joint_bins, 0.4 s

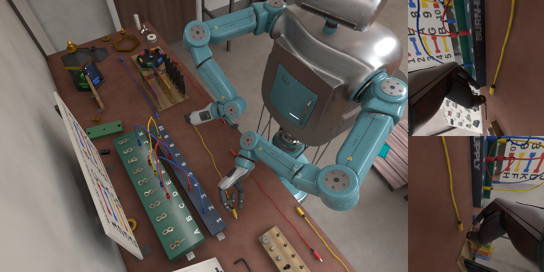R joints 99 16 -122 112 46 -113 88, 458 -202 47, -1 -76 -65, 100 -5 4, 10, tips 15 29 125, 15 65 126, 6 43 74. L joints 88 27 -109 109 20 -102 58, 531 206 46, 21 74 -64, -97 24 -3, 10, tips 15 -29 125, 15 -64 125, 6 -43 74. Torso joints 288. Base. Camera 753 401 890, -28 -48 -83, -85 52 -2

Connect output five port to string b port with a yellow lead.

123 126 126 123 125 130 129 27 128 128 128 128 128 128 128 128 128 124 128 125 126 122 132 130 25 128 128 128 128 128 128 128 128 128 128 128 128 128
